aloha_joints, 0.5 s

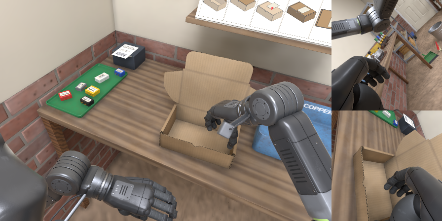R joints 83 46 -50 98 79 -82 -8, 561 -197 145, 9 -8 -99, 63 78 -1, 60, tips 15 9 125, 21 84 125, 4 84 126, -12 85 121, -28 87 109. L joints 36 13 -42 132 54 -70 -19, 327 -101 63, 18 -49 -85, 0 87 -50, 60, tips 15 -10 125, 21 -84 125, 4 -84 125, -13 -85 121, -28 -87 109. Torso joints 180. Base. Camera 110 -175 614, 71 21 -68, 33 -94 4
[0.627, 0.235, -0.730, 2.310, 0.940, -1.221, -0.330, 0.62, 0.015, -0.010, 0.125, 0.021, -0.084, 0.125, 0.004, -0.084, 0.125, -0.013, -0.085, 0.121, -0.028, -0.087, 0.109, 1.452, 0.797, -0.866, 1.712, 1.373, -1.437, -0.139, 0.63, 0.015, 0.009, 0.125, 0.021, 0.084, 0.125, 0.004, 0.084, 0.126, -0.012, 0.085, 0.121, -0.028, 0.087, 0.109, 0.180, 0.000, 0.000, 0.000]

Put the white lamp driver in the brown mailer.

[0.625, 0.237, -0.729, 2.311, 0.941, -1.220, -0.331, 0.62, 0.015, -0.010, 0.125, 0.022, -0.085, 0.125, 0.004, -0.085, 0.125, -0.013, -0.085, 0.121, -0.028, -0.087, 0.109, 1.454, 0.796, -0.867, 1.712, 1.372, -1.439, -0.138, 0.63, 0.015, 0.009, 0.125, 0.021, 0.084, 0.126, 0.004, 0.084, 0.126, -0.012, 0.085, 0.121, -0.028, 0.087, 0.109, 0.180, 0.032, 0.009, 0.230]
